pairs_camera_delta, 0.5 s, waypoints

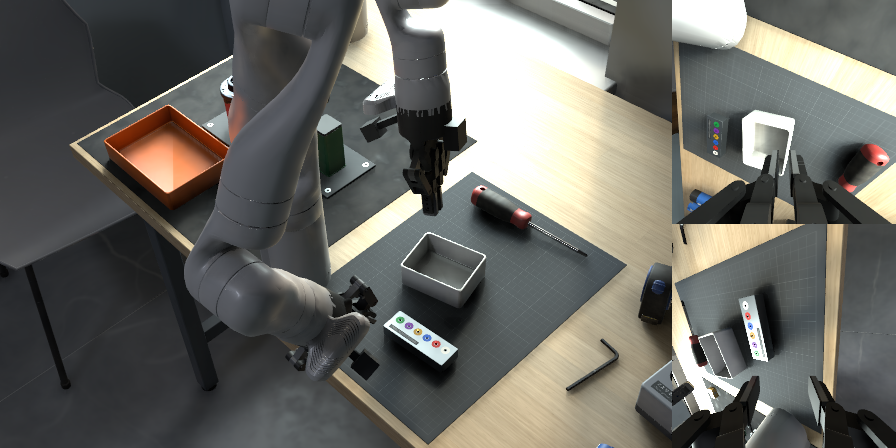R 19 141 1141, 39 26 89, -64 77 5, 53. L 138 -40 1259, 13 87 47, 45 -48 76, 11. Camera 981, -8 -70 -71

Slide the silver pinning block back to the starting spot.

done
